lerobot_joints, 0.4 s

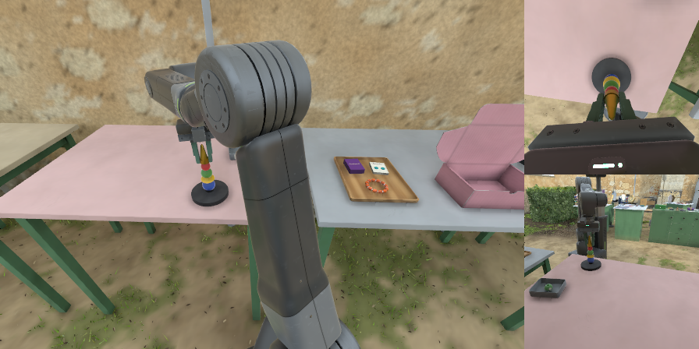R joints -60 29 63 0 88 25, 377 424 144, 0 0 -100, 58 -81 0, 25. Torso joints 273. Base. Camera -89 36 510, 74 31 -59, 39 -92 0
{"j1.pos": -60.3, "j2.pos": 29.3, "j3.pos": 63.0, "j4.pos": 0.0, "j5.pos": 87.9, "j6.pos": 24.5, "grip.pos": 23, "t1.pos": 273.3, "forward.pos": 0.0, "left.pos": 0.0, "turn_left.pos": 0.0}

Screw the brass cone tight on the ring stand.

{"j1.pos": -60.2, "j2.pos": 29.3, "j3.pos": 63.2, "j4.pos": 0.2, "j5.pos": 87.6, "j6.pos": 72.7, "grip.pos": 13, "t1.pos": 273.2, "forward.pos": -0.1, "left.pos": 0.1, "turn_left.pos": 0.0}
